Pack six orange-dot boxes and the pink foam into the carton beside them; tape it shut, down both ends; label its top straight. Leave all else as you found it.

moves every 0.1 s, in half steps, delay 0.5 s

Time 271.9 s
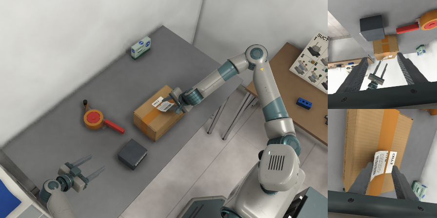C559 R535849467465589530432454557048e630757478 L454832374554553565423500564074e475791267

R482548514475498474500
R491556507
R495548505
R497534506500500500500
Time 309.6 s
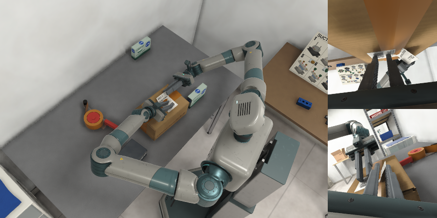C559 R536853488429500430441554560014e656808535 L542857472561552560430500571021e466793359

R524414542466500469500
R521420535464500467507
R518424531464500467500
R515438524470500471500
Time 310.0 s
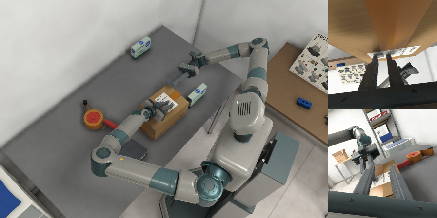C559 R541843499429500430442555559037e663801534 L542857472561552560430500571021e466793359

R510460514
hold
R502492500496500497500
hold
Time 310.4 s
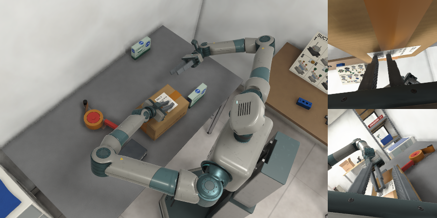C559 R546827508428500430454575547050e670794532 L542857472561552560430500571021e466793359

hold
hold
L502492502500500502504
L502482512500500502506
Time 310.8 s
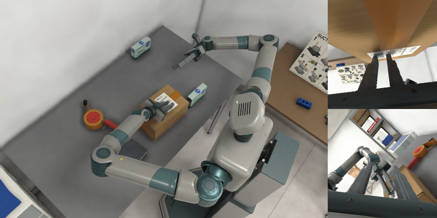C559 R547821510428500430462584539050e672792532 L542857472561552560430500571021e466793359

L502482539
L505488561
L504506557
L504516539500500500500
L500518516
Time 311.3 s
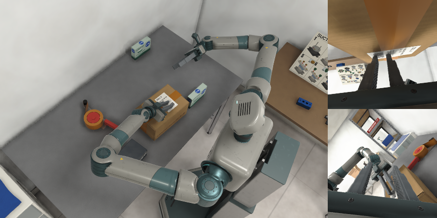C559 R547821510428499430462584538050e672793532 L542857472561552560430500571027e466792360

L502508502
L497494495
L493484491
L481484479
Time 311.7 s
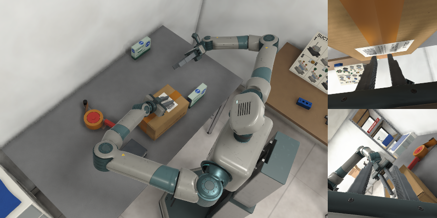C559 R547821511428499430462584538050e672792532 L542856480561553560430499572027e468793366

L470490469
L474506470
L483516479
L496514489
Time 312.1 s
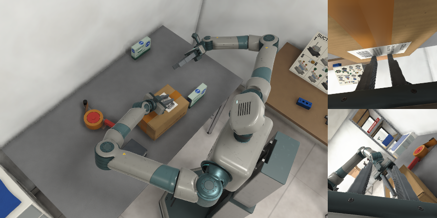C559 R547821510428499430462584538050e672792532 L542857482561553560430500572027e469796367

hold
L499494494
L494484489
L481484479e493488481
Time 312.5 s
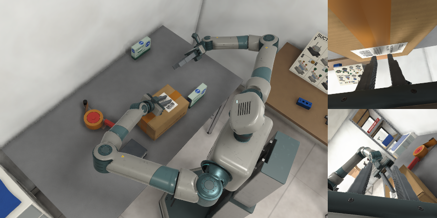C559 R547821510428499430462584538050e672792532 L538856478560553560430499571027e467796362

L470492469
L474506470
L485514480
L495514491
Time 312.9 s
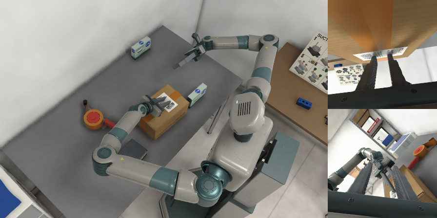C559 R547821511428499430462584538050e672792532 L538857478561552560430500571027e467797361

L499506496500500500503
L495488493
L488468486500500500514
L474442472
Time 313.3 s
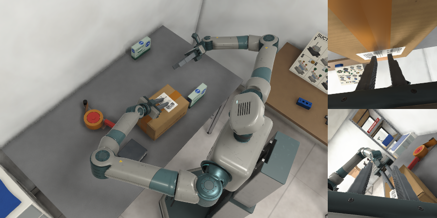C559 R547821510428499430462584538050e672793532 L534857474560553560430499571027e465797356

L458422455500500500510
L446416442
L435418432500500500507
L424428422
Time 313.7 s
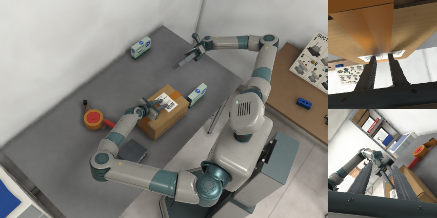C559 R547821511428499430462584538050e672793532 L533857473561553560430500571043e465797355

L419436417500502500507e490480400
L414442413e495484398
L414444413500502500506e498486403
Re493496505 L414444413
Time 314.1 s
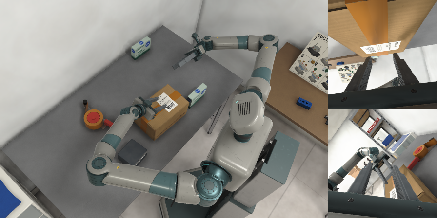C559 R547821510428499430462584538050e672793532 L526846467560553560430500571061e462791344

L417448415
L441460437
hold
hold
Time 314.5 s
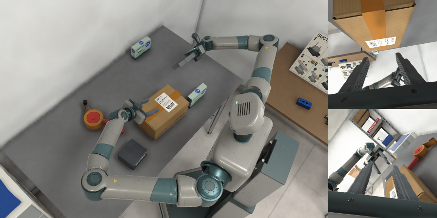C559 R547821510428499430462584538050e672793532 L513836454560553560430499571074e461787328

hold
hold
hold
hold
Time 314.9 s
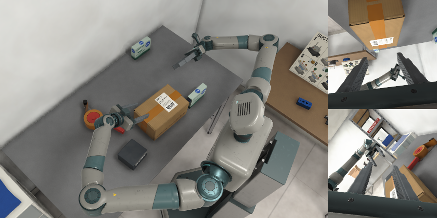C559 R547821510428499430462584538050e671792532 L502828442560553560430499571074e462786317

hold
hold
hold
hold
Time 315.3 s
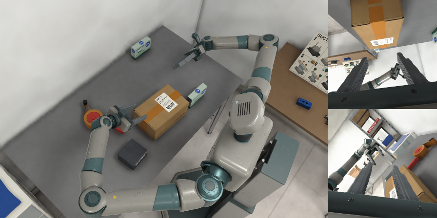C559 R547821511428499430462584538050e671792532 L501828441561553559430499572074e462786316

hold
hold
hold
hold
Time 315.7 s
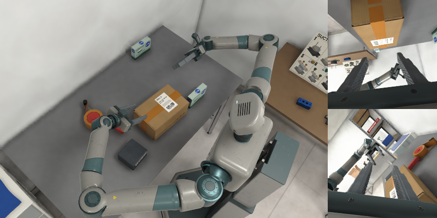C559 R547821510428499430462584538050e671792532 L501828441561553559430499572074e462786316

hold
hold
hold
hold
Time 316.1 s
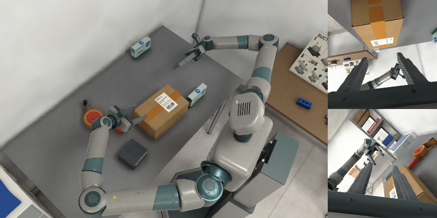C559 R547821510428499430462584538050e671792532 L501828441561553559430499572074e462786316

done
